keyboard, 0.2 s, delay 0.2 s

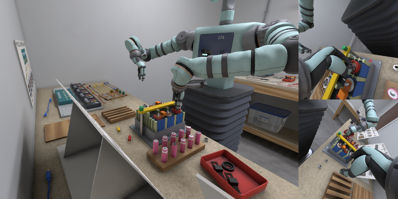R -41 172 817, 0 100 0, 43 0 -90, 15, tips 13 20 104, 13 58 105, 5 36 62. L 129 252 613, 0 100 -1, 6 -1 -100, 1, tips 14 -30 104, 13 -51 105, 6 -37 54. Base. Camera 378, 1 34 94, 100 -2 0

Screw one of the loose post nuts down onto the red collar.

R> x1 L> r1 w1 e1 x1 thumb 0 12 4 index -2 -12 4 middle 0 0 1
